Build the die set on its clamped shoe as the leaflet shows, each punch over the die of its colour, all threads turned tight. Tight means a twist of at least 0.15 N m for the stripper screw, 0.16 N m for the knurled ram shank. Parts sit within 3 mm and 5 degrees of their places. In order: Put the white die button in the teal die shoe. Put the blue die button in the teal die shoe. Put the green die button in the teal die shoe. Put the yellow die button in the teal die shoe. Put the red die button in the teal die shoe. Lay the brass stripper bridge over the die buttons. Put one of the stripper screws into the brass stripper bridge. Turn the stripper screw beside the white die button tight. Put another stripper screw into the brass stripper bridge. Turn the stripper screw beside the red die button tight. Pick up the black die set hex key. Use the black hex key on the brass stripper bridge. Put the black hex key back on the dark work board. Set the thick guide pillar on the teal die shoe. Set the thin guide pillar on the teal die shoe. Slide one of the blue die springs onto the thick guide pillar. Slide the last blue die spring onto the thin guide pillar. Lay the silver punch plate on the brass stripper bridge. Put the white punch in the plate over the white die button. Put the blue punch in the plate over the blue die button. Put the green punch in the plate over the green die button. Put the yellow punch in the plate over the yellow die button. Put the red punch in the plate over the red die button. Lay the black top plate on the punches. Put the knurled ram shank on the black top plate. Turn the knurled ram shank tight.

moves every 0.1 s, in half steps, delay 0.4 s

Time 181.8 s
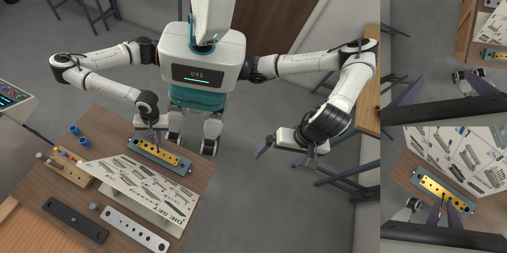C562 R466698340501600490400501504020e396623374 L577656306500600500402500520128e623595364

R487506501528558476500
R490508500527560474500
R493508496522560468500
R496510493519558465500
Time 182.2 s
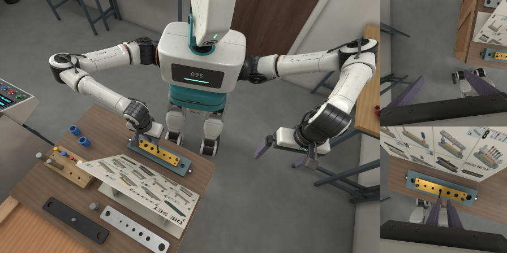C562 R463698341510599510408505539020e394625376 L577656306500600500402500520128e623595364

R496510491515558465500
R495510488510558466500
R497510487506550468500
R501514488503542472500
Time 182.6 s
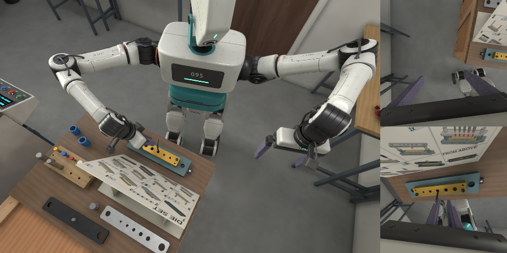C562 R460700341537591519436510576020e386633385 L577656306500600500402500520128e623595364

R513520489501530480500
R522528493499520487500e497510514
R530530495e502504492
R528526496498502500480
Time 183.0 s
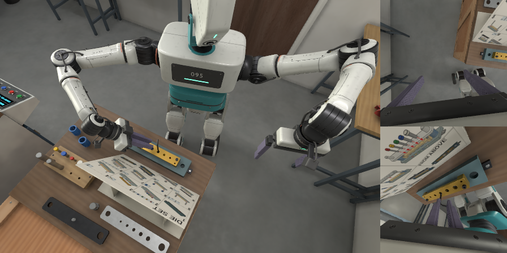C562 R460702338565576504477515596020e379641400 L577656306500600500402500520128e623595364

R517516498
R504506499500500500500
hold
hold
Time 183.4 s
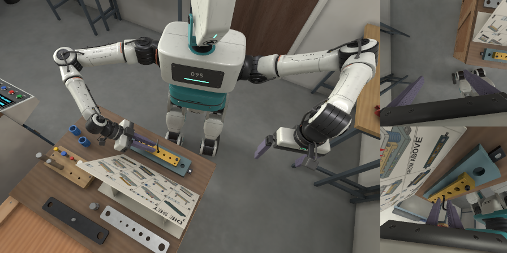C562 R464708336573568493495516599020e378644404 L577656306500600500402500520128e623595364

hold
hold
hold
R501490502
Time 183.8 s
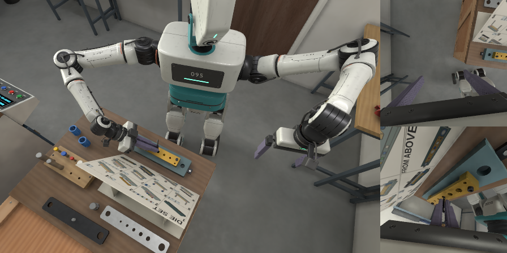C562 R466710336573568492495516599006e379644403 L577656306500600500402500520128e623595364

R501480504
R501466506
R500454508
R500444508
R498444510500498502500
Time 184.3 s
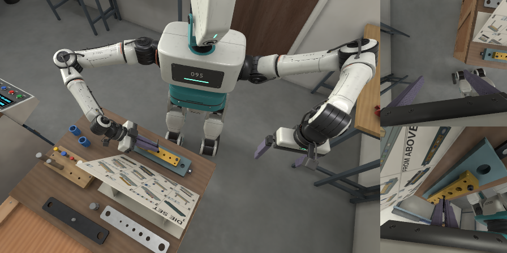C562 R466708336573568492495516599006e379644403 L577656306500600500402500520128e623595364

R480462507502492511500
R456486504501484523500
R428504501499476539500
R407512502496470550500e509470473
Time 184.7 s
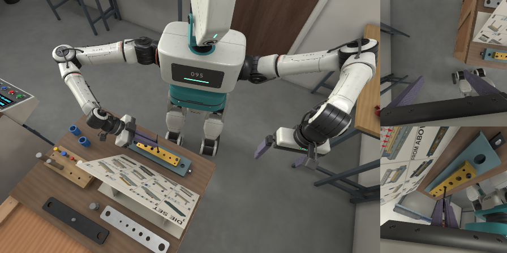C562 R466698338572569492495517598006e378642406 L577656306500600500402500520128e623595364

R397516502493466556500e511466474
R393522501488464557500
R390526496484464556500
R390528494480464555500
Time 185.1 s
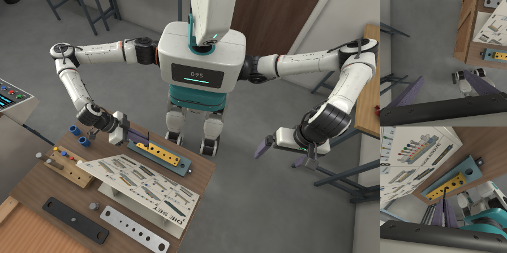C562 R454695339556583501478514596006e379638404 L577656306500600500402500520128e623595364

R393534492477466554500
R397540491474466549500
R410550490474470541500
R428556491475476533500
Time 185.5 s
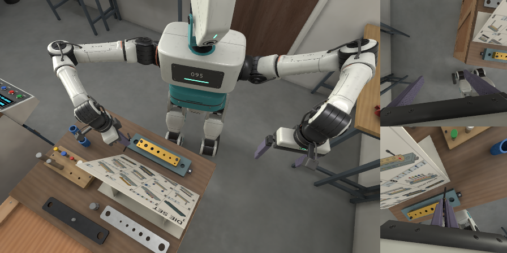C562 R430700339517598501449508586006e380633402 L577656306500600500402500520128e623595364

R456550493483484520500
R480540497491492510500
R492532498
R498526500e501500494
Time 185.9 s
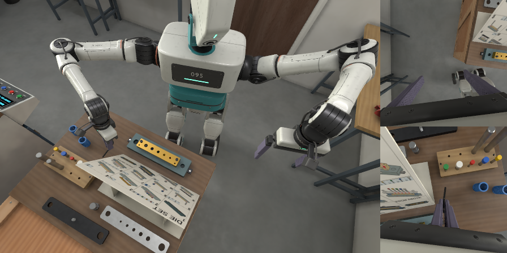C562 R409710337485597483429501570006e378636409 L577656306500600500402500520128e623595364

R500518500e498496500
R502510500
R503514503
R505518505
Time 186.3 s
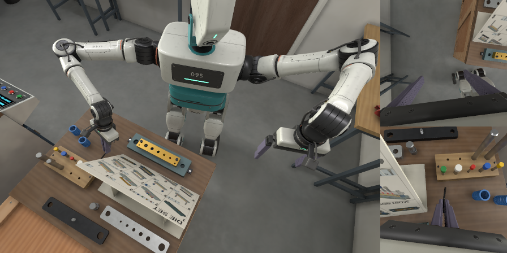C562 R405718336479595476425500566006e377640413 L577656306500600500402500520128e623595364

R504522507
R505522505
R503522505
R501520502
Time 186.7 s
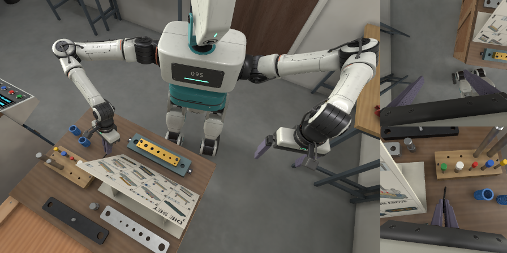C562 R405721336479595476425500566006e377640412 L577656306500600500402500519128e624594364

R500512502
R500510502
hold
hold
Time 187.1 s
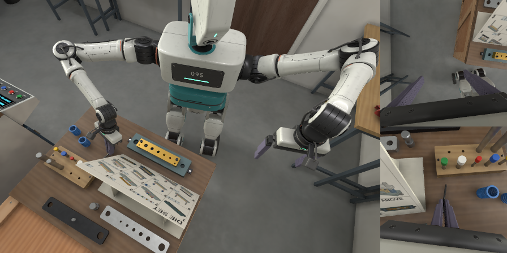C562 R406726337479595476425500566006e377641412 L577656306500600500402500520128e624595364

R500500500500500500500
hold
hold
hold
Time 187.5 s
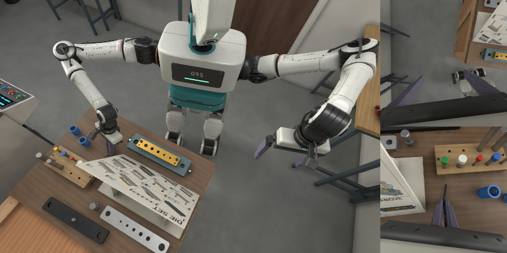C562 R406726337479595476425500566006e377641411 L577656306500600500402500520128e624595364

R500500500500500500512
hold
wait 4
R498478500500498498500
R490454498500496498524
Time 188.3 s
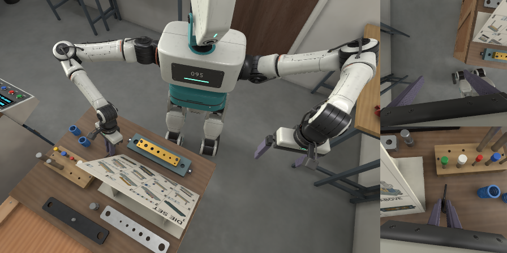C562 R406726337479595476425500566018e377641411 L577656306500600500402500520128e624595364

R468436494502490499500
R448428487505482497500
R430430483505476497500
R418438480505472497500
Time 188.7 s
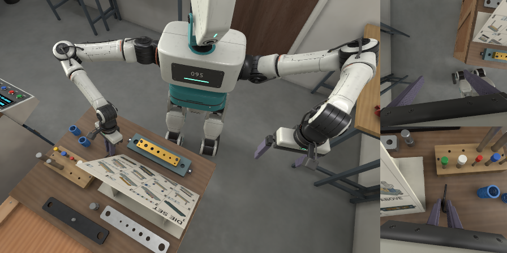C562 R406725337479595476424500566018e377641412 L577656306500600500402500520128e624595364

R413448479507470498500
R411454478507468498500
R409458478507466498500
R407462477509466498500
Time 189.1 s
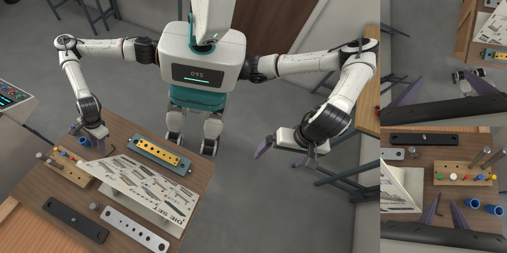C562 R396710335484596476417500556042e376640420 L577656306500600500402500520128e624595364

R402468478508466500500e504478458
R402472478508466502500
R404478479506468501500
R410488480508470502500
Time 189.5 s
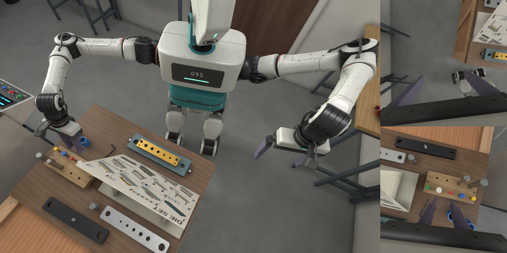C562 R376699330493597478406501535042e377638420 L577656306500600500402500520128e624595364

R426502484506474501500
R449514490503482503500
R472512495
R488506497501498502500
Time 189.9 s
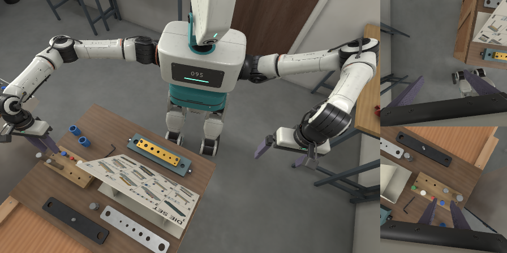C562 R355693326500598483400501510042e378634409 L577656306500600500402500520128e624594364

hold
hold
R500516500
R500534500
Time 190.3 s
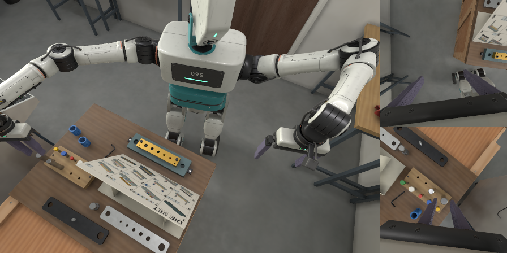C562 R344694323502599486400501496042e381633398 L577656306500600500402500520128e624594364

R500548500
R500550500
R500544498
R500534498
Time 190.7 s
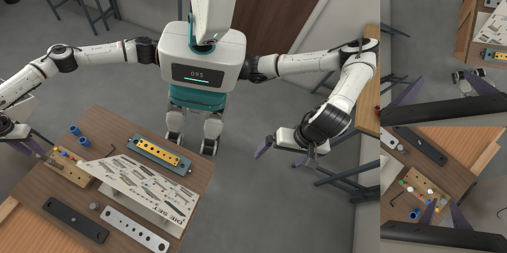C562 R343695323501599486400501496042e381634397 L577656306500600500402500520128e624594364

R502518500
R502506500
R500500500
R498500500500500500460
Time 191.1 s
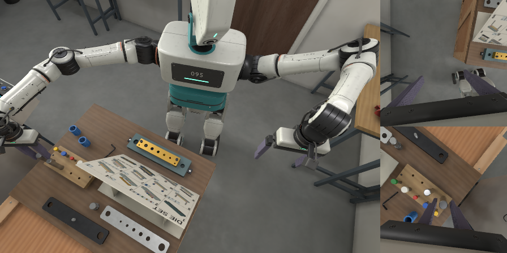C562 R343706323501599486400501496042e381637397 L577656306500600500402500520128e624594364

R500500500500500500460
R500500500500500500460
R500500500500500500472
hold
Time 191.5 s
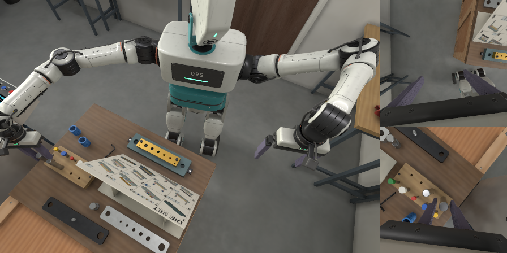C562 R344708323501599486400500496042e380638397 L577656306500600500402500520128e624594364

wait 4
R500478500
R500456500
R500438500
R506430501500498500500
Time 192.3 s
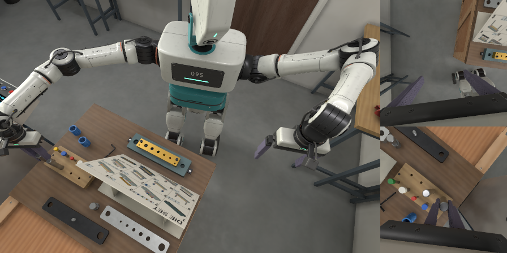C562 R344708323501599486400500496024e380638397 L577656306500600500402500520128e624594364

R530436513500492500500
R558448524500484500500
R575462537499480498500e484490564
R589472540499476496500
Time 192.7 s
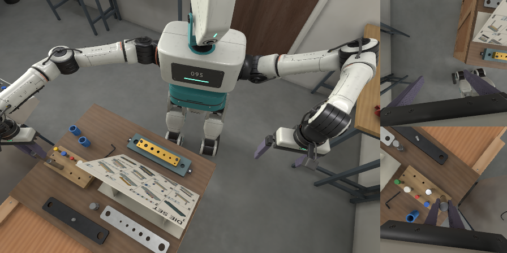C562 R344699323501599486400501496024e381636397 L577656306500600500402500520128e624594364

R597480542501474496500
R599486541501472496500
R602490539501472494500
R602492537503472495500
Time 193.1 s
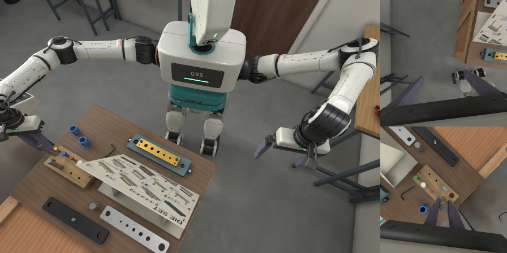C562 R357689329503599486401501484024e378633407 L577656306500600500402500520128e624594364

R601494535503470495500
R603496533501468494500
R603500531501466496500
R603504527503466497500
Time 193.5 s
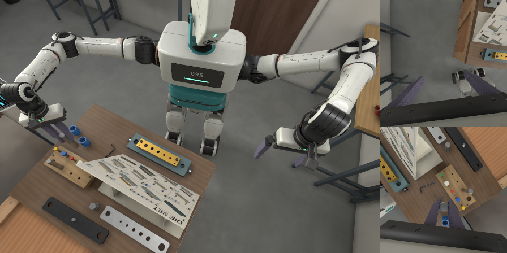C562 R378686338508599488407503464024e377635418 L577656306500600500402500520128e624595364

R603508523503466495500
R601510518503464495500
R598514514503464495500e504482466
R592522510503466497500
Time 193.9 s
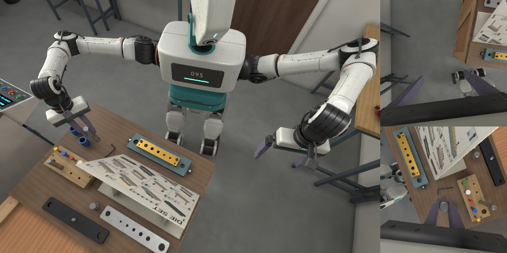C562 R400686345512599492418505442024e377637422 L577656306500600500402500520128e624595364

R585532506503466497500
R577542504505468497500
R551544500502478499500
R527538498500488498500
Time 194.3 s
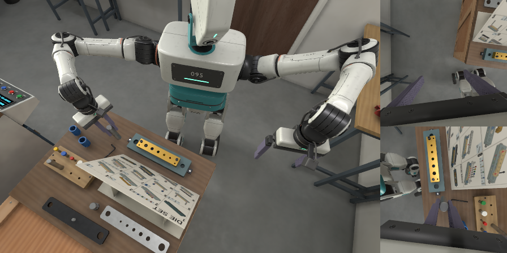C562 R421690348516599498437509423024e377635417 L577656306500600500402500520128e623595364

R510520500
R502504500
hold
hold
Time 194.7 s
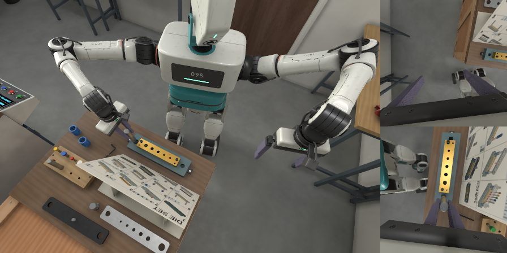C562 R435699348517599503453511412024e378633407 L577656306500600500402500520128e623595364

R500504500
R500508500
R500508500
R500506498
hold
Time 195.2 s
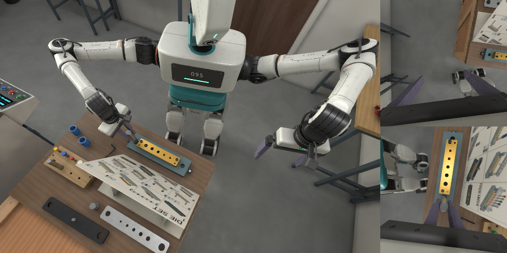C562 R436701348517598503454511412024e379634406 L577656306500600500402500520128e623595364

R500500500498500501500
R502500507488500505500
R505502512481500510500
R504506509488500507500
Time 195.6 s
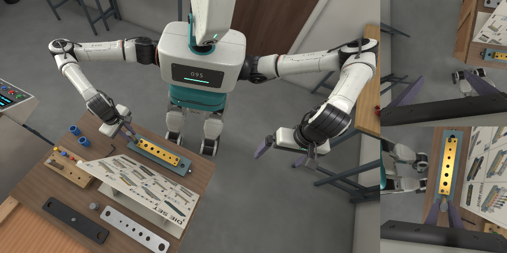C562 R436703348517598503454511412024e378634406 L577656306500600500402500520128e624595364

R501512502498500501500
R500514500
R500512502
hold
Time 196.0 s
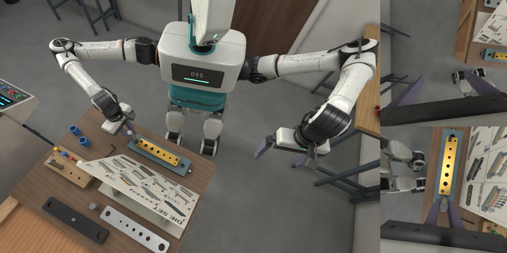C562 R437704350513599495454502411024e378635409 L577656306500600500402500520128e623595364

hold
R500500500
hold
R500502500500500500510
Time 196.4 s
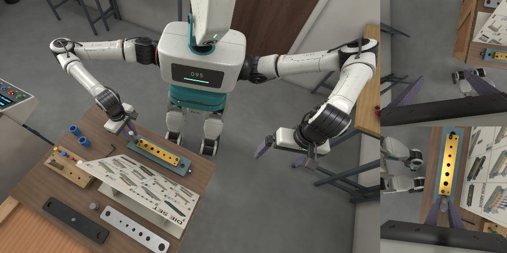C562 R437707350512599494454500411024e378636409 L577656306500600500402500520128e623595364

hold
hold
hold
hold
hold
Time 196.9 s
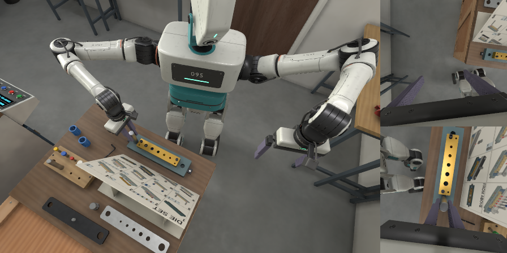C562 R437707350512599494454500411024e378636409 L577656306500600500402500520128e623595364

hold
hold
hold
R500480500
R500458500
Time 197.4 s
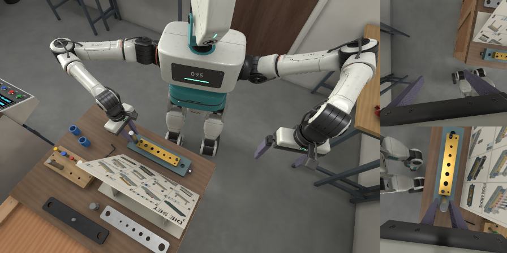C562 R437707350512599494454500411034e378636409 L577656306500600500402500520128e624595364

R500446500
R496446499e501482502
R478460490501500502500e499484506
R457476481501500502503
R434486474501500502500
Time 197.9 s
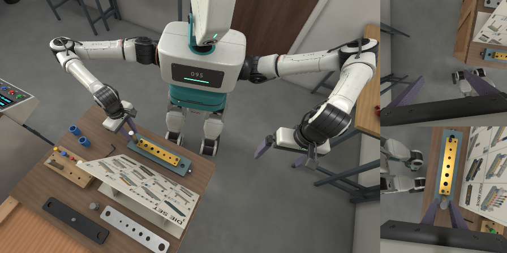C562 R437701350512599494454500411034e378635410 L577656306500600500402500520128e623595364

R416490465501500504500
R407494461503500505500
R407496461503500505500
R409496461503500505500
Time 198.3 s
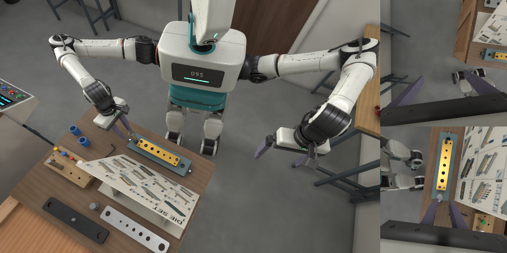C562 R430693347511599494454500411036e378633411 L577656306500600500402500520128e624594364

R407496461501500506500
R407498461501500506500e504490483
R406500463501500506500
R407498461501500506500
